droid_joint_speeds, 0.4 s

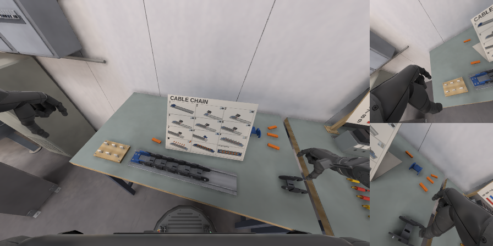R joints 103 116 -120 122 -124 44 -148, 286 -505 111, 1 0 -100, 98 -22 1, 59, tips 15 -4 124, 15 97 126, 7 44 74, -10 40 66, -22 39 60. L joints 107 99 -79 128 87 -81 30, 326 402 338, 1 0 -100, -100 0 -1, 49, tips 15 -3 124, 15 -90 125, 6 -43 74, -10 -40 66, -21 -39 60. Torso joints 392. Base. Head 0 48. Camera 66 0 622, 67 0 -74, 0 -100 0

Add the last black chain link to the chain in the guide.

[-0.35, 0.19, -0.04, 0.14, -0.24, -0.31, 0.13, 0.38, 0.000, 0.000, 0.000, 0.000, 0.000, 0.000, 0.000, 0.000, 0.000, 0.000, 0.000, 0.000, 0.000, 0.000, 0.000, 0.01, -0.01, 0.01, -0.01, 0.01, -0.02, 0.00, 0.49, 0.000, 0.000, 0.000, 0.000, 0.000, 0.000, 0.000, 0.000, 0.000, 0.000, 0.000, 0.000, 0.000, 0.000, 0.000, -0.005, 0.000, 0.000, 0.000, 0.00, 0.00]
